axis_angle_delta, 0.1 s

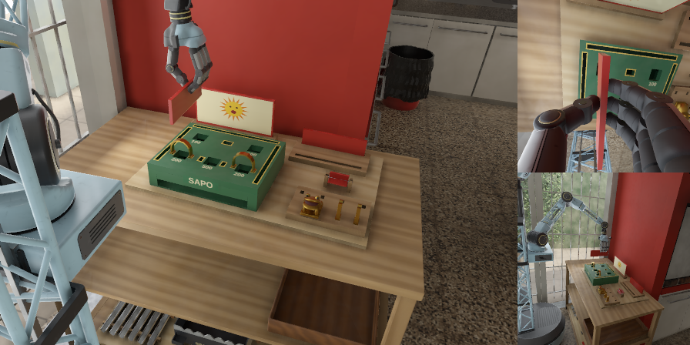R 721 -38 283, -1 -12 -99, -1 -99 12, 4, tips 0 -16 175, 30 11 178, 0 11 177, -30 11 178. Camera -403 -508 777, 81 18 -56, 24 -97 4

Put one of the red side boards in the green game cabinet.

position: -0.7 3.5 -2.9; rotation: 0.01 0.20 -0.98 3.6; gripper: 0.0; thumb: 0.0 2.2 -1.0; index: 0.0 -1.0 -0.4; middle: 0.0 -1.2 -0.5; ring: 0.0 -1.1 -0.4
